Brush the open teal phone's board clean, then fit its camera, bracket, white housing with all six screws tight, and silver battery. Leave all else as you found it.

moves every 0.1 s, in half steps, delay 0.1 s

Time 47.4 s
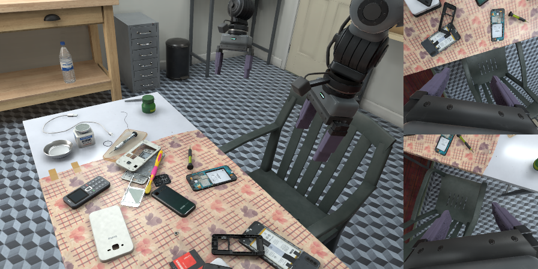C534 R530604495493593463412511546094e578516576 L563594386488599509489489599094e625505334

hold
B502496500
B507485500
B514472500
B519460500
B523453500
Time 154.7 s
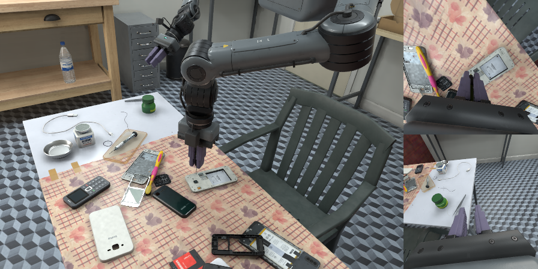C534 R454616544442558443430500571022e500535649 L503634413500600500590500457010e570541396

L500504503
L503504494
L503502489
L505500490
L503500494
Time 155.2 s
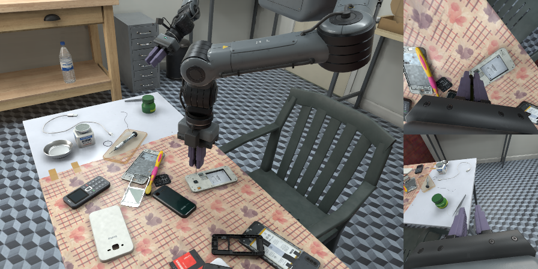C534 R454616544442558443430500571022e500535649 L503635413500600500590500457010e570542397

L502500496
hold
hold
hold
L499498501
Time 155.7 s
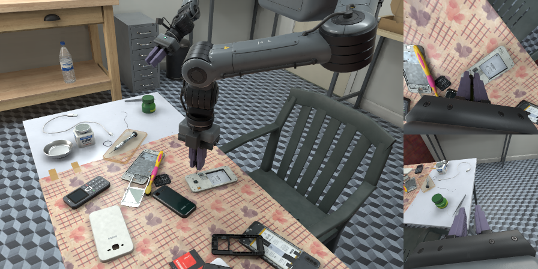C534 R454616544442558443430500571022e500535649 L504635412500600500590500457010e570542396

hold
L499500501
L500500503
L500502503
hold
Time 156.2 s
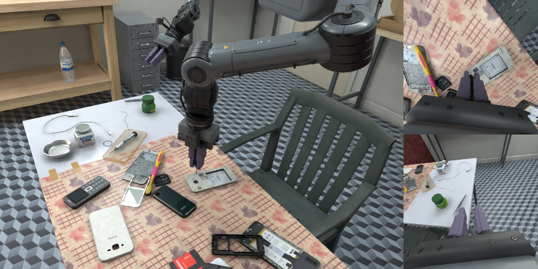C534 R454616544442558443430500571022e500535649 L503635412500600500590500457010e570542396

hold
L499500501
hold
L501500501
L503496500
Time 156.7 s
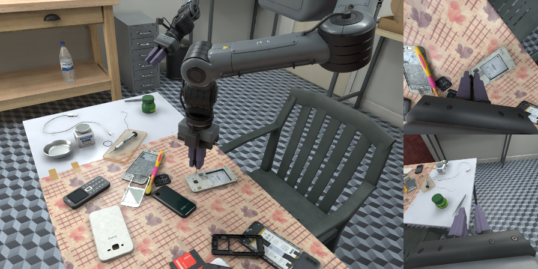C534 R454616544442558443430500571022e500535649 L503635412500600500590500457010e570542397

L501494499
L499494499
hold
L500502500
L500504500
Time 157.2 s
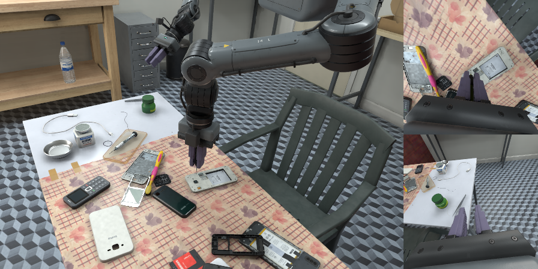C534 R454616544442558443430500571022e500535649 L503634412500600500590500457010e570541396

L501506501
hold
hold
hold
L500504500500548500500
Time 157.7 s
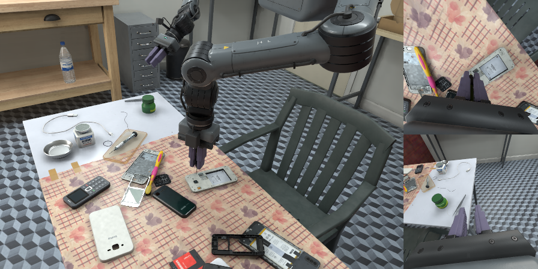C534 R454616544442558443430500571022e500535649 L503635413500600500590500457010e570542396

L500506500500598500500e493484498
L501504501500616500500
L501504501500618500500
L501504501500616500500
L501504501500616500500e492482500
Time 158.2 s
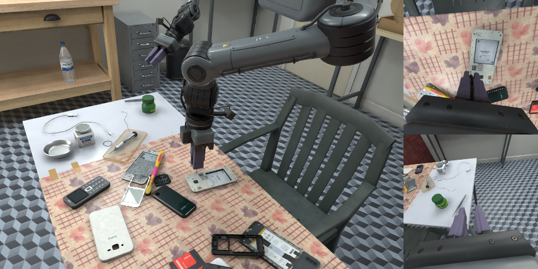C534 R454616544442558443430500571022e500535649 L503635412500600500520500402010e569538396

L500504503500618500500
L500504503500618500500
L501504501500616500500e492478500
L501504501500616500500
L503504503500616500500
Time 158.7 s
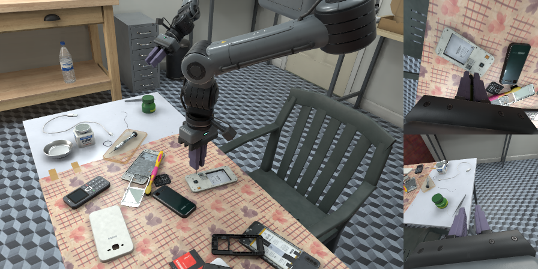C534 R454616544442558443430500571022e500535649 L503635412500600500421500439010e567533396

L503504503500616500500
L503504503500618500500e489478502
L503504503500618500500
L501504501500618500500
L501504501500616500500e486476505
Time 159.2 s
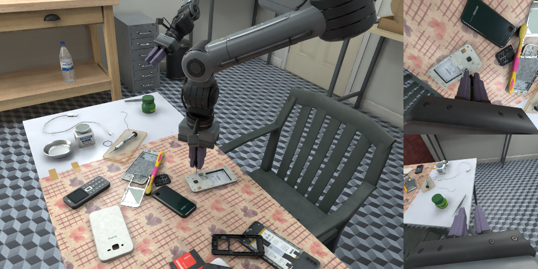C534 R454616544442557443430500571022e500535649 L503635413500600500410500544010e564527396

L501504501500616500500
L501504501500616500500
L501504501500616500500
L501504501500616500500e493490504
L501504501500616500500e496498501
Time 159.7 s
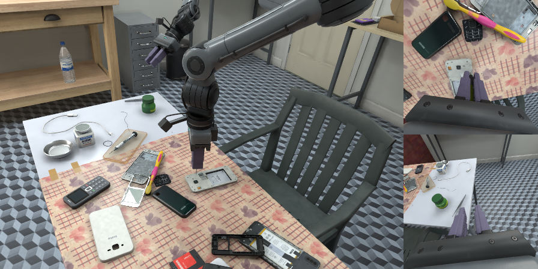C534 R454616544442558443430500571022e500535649 L504635412500600500511500599010e561521398

L501504501500618500500e497500500
L501504501500616500500e500502500
L501504501500616500500e501506499
Re500496500 L501504501501616499500e501506499
L501504501501608499500
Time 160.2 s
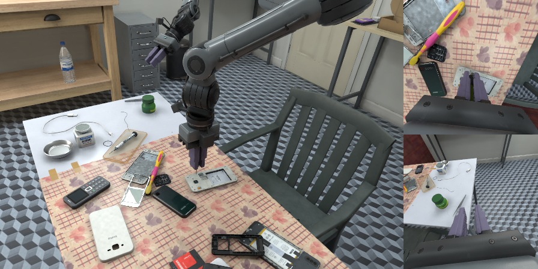C534 R454616544442558443430500571022e500535649 L503635412500600500594500534010e561521398

L501504501500566500500
L501504501500524500500
hold
hold
L501500501
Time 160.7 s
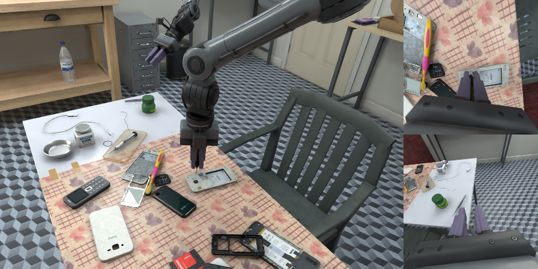C534 R454616544442558443430500571022e500535649 L503635412500600500600500504010e560520398

L500496500500490500500
L499496499500450500500
L499496499500406500500
L500498500500386500500
L501500501500384500500
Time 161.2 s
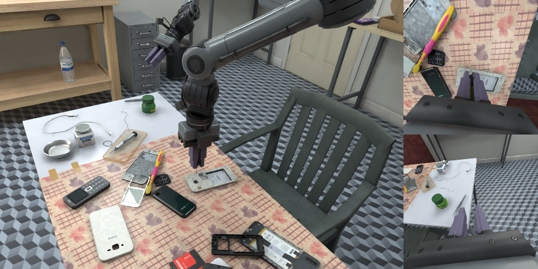C534 R454616544442558443430500571022e500535649 L503634412500600500580500560010e563523397

L501500501500386500500
L500500500500384500500
L500500500500384500500e509518497
L499500501500384500500
L499500501500384500500
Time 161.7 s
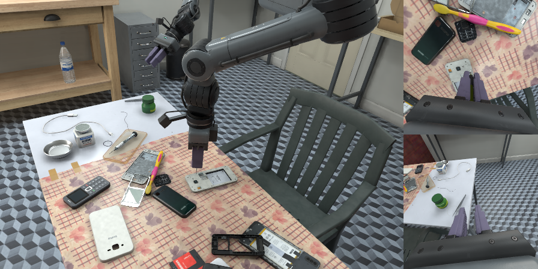C534 R454616544442558443430500571022e500535649 L504634413500600500482500598010e566529396

L500500500500384500500
L500500500500384500500e506518500
L500502500500384500500
L499500501500384500500
L499500501500384500500
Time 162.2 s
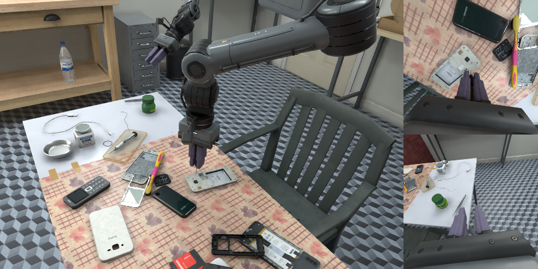C534 R454616544442558443430500571022e500535649 L503634413500600500404500527010e568535396

L500500500500384500500e501514501
L500500500501384499500
L499500499500386500500
L500500500500386500500
L500500500500384500500e504510502
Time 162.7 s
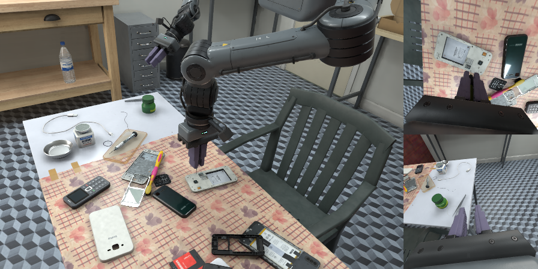C534 R454616544442558443430500571022e500535649 L503634413500600500433500426010e570540396

L499500499500384500500e497496500
L499500499500384500500
L500500500500384500500e500498500
L503500500501384499500
L500500500500384500500e503506500
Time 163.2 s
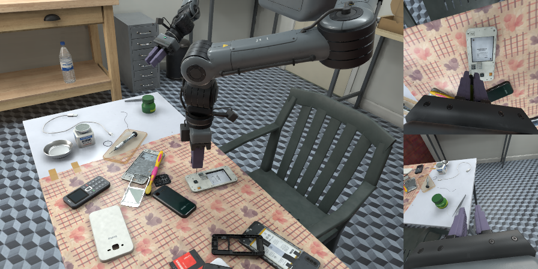C534 R454616544442558443430500571022e500535649 L503634413500600500537500407010e569540396

L500502500500384500500
L500502500500392500500
L501502499500434500500
L500504500500478500500
L500504500
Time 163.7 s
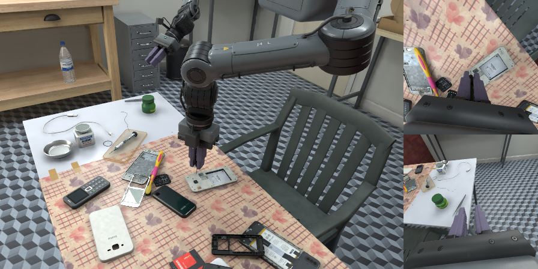C534 R454616544442558443430500571022e500535649 L503635412500600500590500457010e570543397

L501504501500508500500
L501504501500550500500
L501504501500594500500e497484497
L501506501500612500500
L500506503500618500500
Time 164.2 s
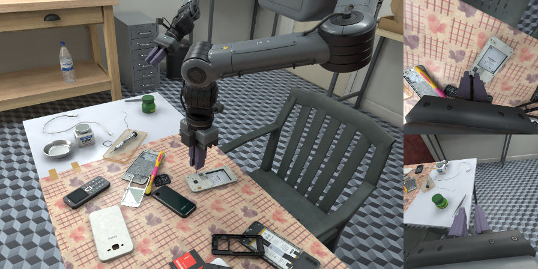C534 R454616544442558443430500571022e500535649 L503635412500600500551500414010e570541396

L500504503500618500500e493482498
L500504503500618500500
L501506504500618500500
L503504503500620500500e493480498
L503504503500618500500
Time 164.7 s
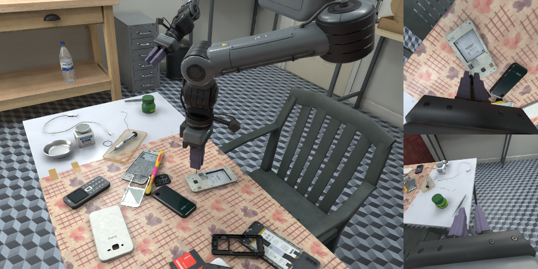C534 R454616544442558443430500571022e500535649 L503635413500600500446500416010e568536396

L503506503500618500500
L503504503500618500500
L503504503500618500500
L503504503500618500500
L503504503500618500500
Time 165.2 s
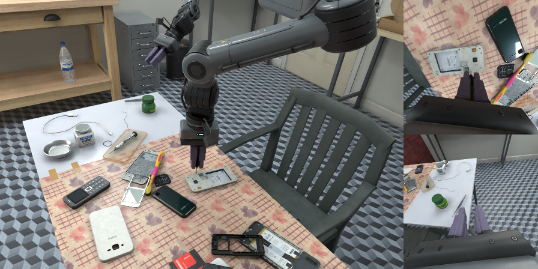C534 R454616544442557443430500571022e500535649 L503635413499600500400499501010e567532396

L503504503499618499500
L503504500499618499500e487478504
L503504500501618499500
L503504500501618499500
L503504500500616500500e490476504
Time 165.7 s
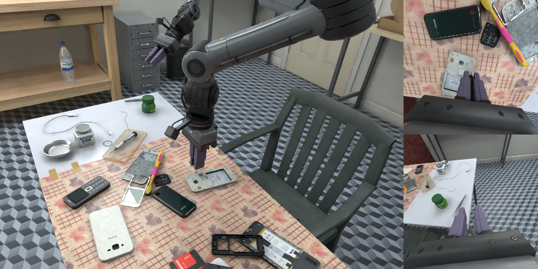C534 R454616544442558443430500571022e500535649 L504635413500600500467500594010e564526397

L501504501500616500500
L501504501500618500500
L501504501500618500500
L501504501500618500500e493490504
L501504501500618500500e496498501
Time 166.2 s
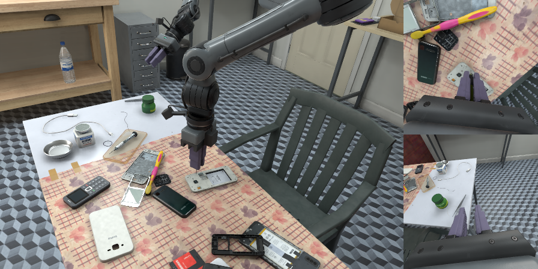C534 R454616544442557443430500571022e500535649 L504635412500600500570500571010e561520398

L501504501500616500500e503506500
L500504500500608500500
L500504500500568500500
L500504500500524500500
hold
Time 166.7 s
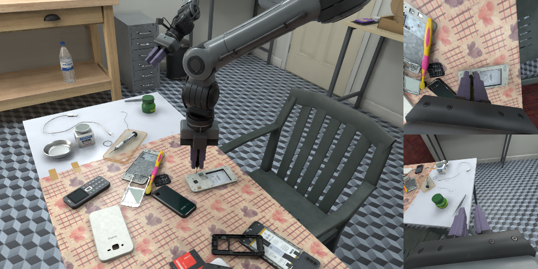C534 R454616544442558443430500571022e500535649 L504635412500600500600500504010e560520398

hold
L500500500
L500496500500490500500
L500496500500450500500
L500498500500406500500
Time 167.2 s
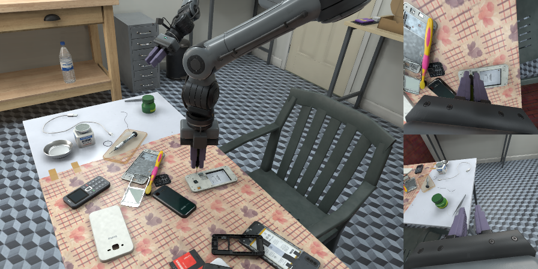C534 R454616544442558443430500571022e500535649 L504635413500600500598500520010e561520398

L500498500500388500500
L500500500500384500500
L500500500500384500500
L501500501500384500500
L500500500500384500500
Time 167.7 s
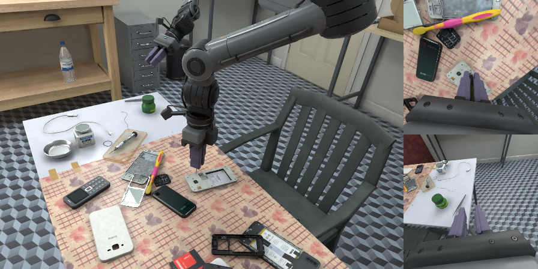C534 R454616544442558443430500571022e500535649 L504635413500600500526500597010e565527396

L499500501500384500500e507516499
L500500500500386500500
L499500501500384500500
L501500501500384500500
L500500500500384500500
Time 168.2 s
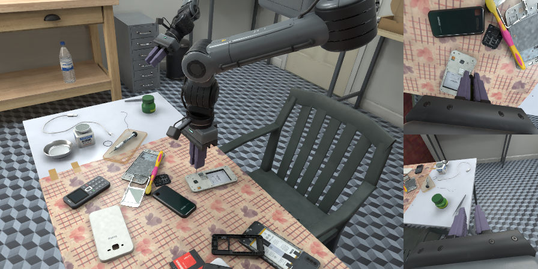C534 R454616544442558443430500571022e500535649 L504634413500600500425500566010e567533396

L500500500500384500500e506514500
L499500501501384499500
L499500501501384499500
L499500501500386500500
L500500500500384500500
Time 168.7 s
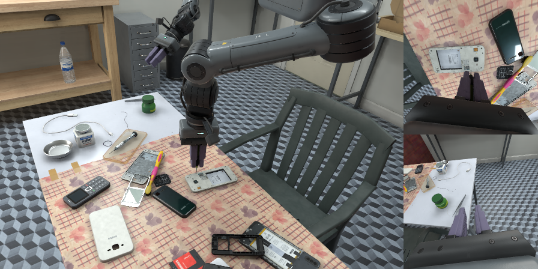C534 R454616544442558443430500571022e500535649 L503634413500600500407500462010e569538396

L500502497500384500500e504512502
L499500499500384500500e499504501
L497500500500384500500e496500501
L500500500501384499500
L500500500501384499500e500498500
